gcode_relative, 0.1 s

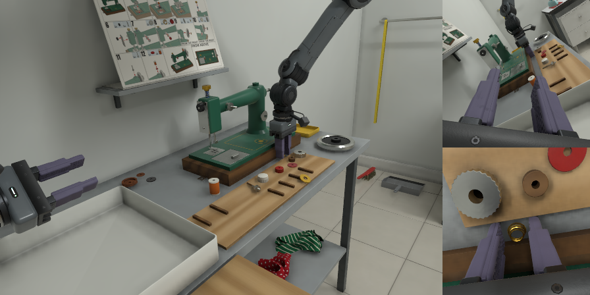R 183 -354 17, 0 0 -100, -1 100 0, 30. L 153 327 225, 1 -100 0, -72 -1 -69, 38. Base. Camera -373 507 449, 66 -66 -36, -73 -68 -7

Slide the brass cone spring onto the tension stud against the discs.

T1 G91 G1 X0.1 Y0.4 Z-1.3
